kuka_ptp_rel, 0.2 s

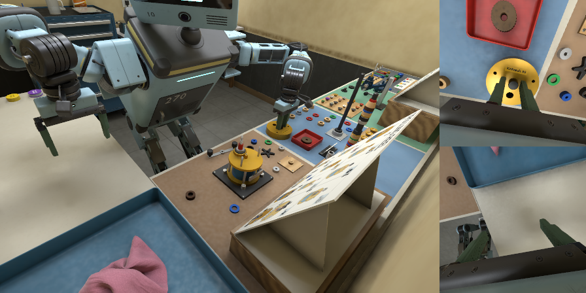R joints 68 128 -22 131 124 -82 20, 295 -439 211, 0 0 -100, 0 -100 0, 110. L joints 123 68 -91 130 -92 88 -118, 406 290 42, 0 0 -100, 0 -100 0, 30. Torso joints 290. Base. Camera 862 -513 577, -57 55 -61, 66 75 6

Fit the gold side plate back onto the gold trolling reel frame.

L: PTP_REL {A1 -0.05, A2 -0.03, A3 0.03, A4 -0.03, A5 -0.01, A6 -0.01, A7 -0.49}
L: GRIP(9.6)
